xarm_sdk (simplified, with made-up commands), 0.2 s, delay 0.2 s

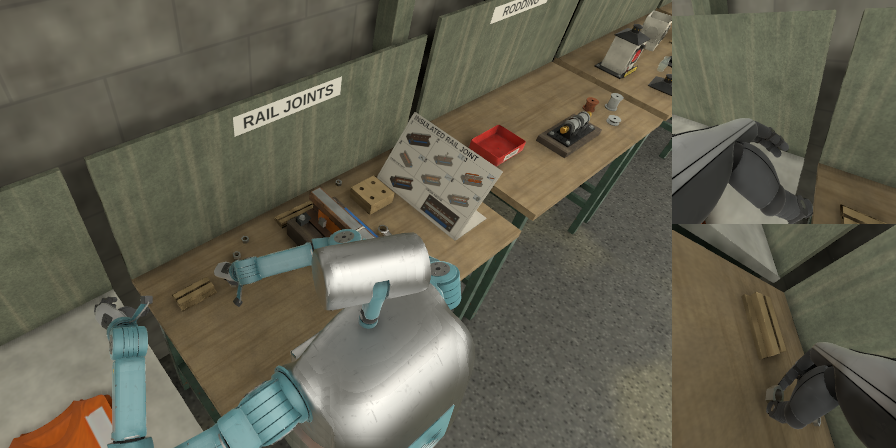R 601 19 37, 13 -32 -94, 92 40 0, 9, tips 15 30 124, 15 63 125, 7 44 66. L 553 334 244, 45 -55 -71, -77 -64 0, 72, tips 15 -3 124, 24 -90 126, 6 -90 125. Base. Camera -240 429 1329, 48 -48 -74, -64 -77 8
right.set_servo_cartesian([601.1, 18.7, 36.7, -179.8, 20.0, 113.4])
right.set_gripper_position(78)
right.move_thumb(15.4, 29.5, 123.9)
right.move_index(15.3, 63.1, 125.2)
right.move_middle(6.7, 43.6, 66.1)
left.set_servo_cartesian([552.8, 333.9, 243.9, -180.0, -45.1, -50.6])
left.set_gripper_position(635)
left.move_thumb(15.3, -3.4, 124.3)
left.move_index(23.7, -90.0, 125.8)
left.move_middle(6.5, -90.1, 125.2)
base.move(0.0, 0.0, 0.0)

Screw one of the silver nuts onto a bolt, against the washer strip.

right.set_servo_cartesian([593.4, 7.9, 104.0, -180.2, 16.7, 112.8])
right.set_gripper_position(0)
right.move_thumb(16.4, 43.7, 119.9)
right.move_index(17.4, 49.8, 120.9)
right.move_middle(6.8, 44.6, 62.6)
left.set_servo_cartesian([552.7, 334.0, 243.8, -180.0, -45.1, -50.6])
left.set_gripper_position(637)
left.move_thumb(14.8, -3.4, 124.2)
left.move_index(23.8, -90.0, 125.8)
left.move_middle(6.5, -90.3, 125.3)
base.move(0.0, -0.1, 0.0)
